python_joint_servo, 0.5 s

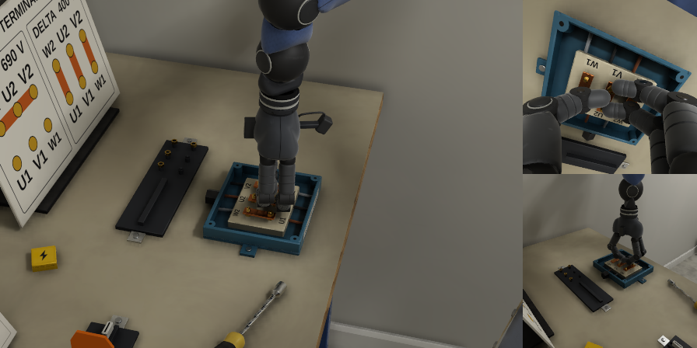R joints 109 40 -116 120 -70 4 33, 660 -185 834, 3 3 -100, -70 71 0, 0, tips 0 -11 159, 15 12 161, -15 1 156. Torso joints 592. Base. Camera -25 680 1718, 50 -62 -60, -77 -64 2
arm.servo_j([1.898, 0.702, -2.019, 2.099, -1.218, 0.069, 0.578])
arm.gripper.move(0.000)
arm.move_thumb(0.000, -0.011, 0.159)
arm.move_index(0.015, 0.012, 0.161)
arm.move_middle(-0.015, 0.001, 0.156)
torso.move(0.592)
base.move(0.000, 0.000, 0.000)

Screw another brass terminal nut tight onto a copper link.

arm.servo_j([1.865, 0.695, -1.974, 2.096, -1.283, 0.046, 1.544])
arm.move_thumb(0.000, 0.004, 0.149)
arm.move_index(0.015, -0.004, 0.152)
arm.move_middle(-0.015, -0.001, 0.154)
